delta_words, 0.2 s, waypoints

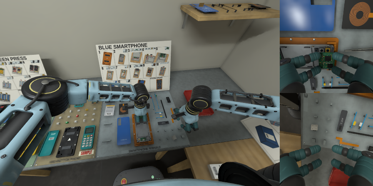R 223 525 234, 0 100 0, -30 0 95, 22, tips 19 -19 109, 19 19 109, -19 18 109, -19 -18 109. L 1 572 295, 0 100 1, -12 -1 99, 22, tips 19 19 109, 19 -19 109, -19 -20 109, -19 20 109. Base. Head -8 50. Camera 601, 0 77 64, 100 0 0

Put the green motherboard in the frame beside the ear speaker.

R right 0 open 1t500500500i500500500m500500500r500500500 L right 12 down 8 near 14 tipaway 0 close 1t500499500i500501499m500502499r500498499 B500500500
